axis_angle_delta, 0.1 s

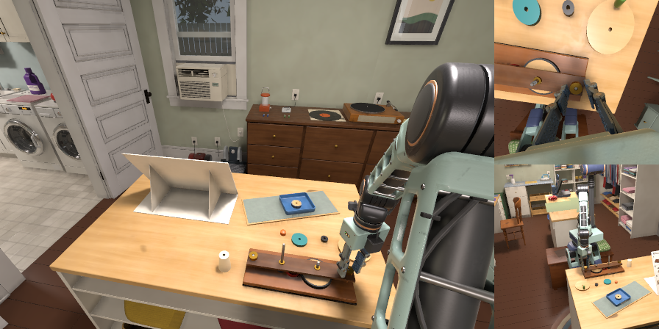R 411 -187 79, 0 0 -100, 20 -98 0, 38. Base. Camera 10 131 685, 85 -4 -52, -4 -100 0

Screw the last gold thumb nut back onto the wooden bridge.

position: 0.0 0.0 0.0; rotation: 0.01 0.00 1.00 21.7
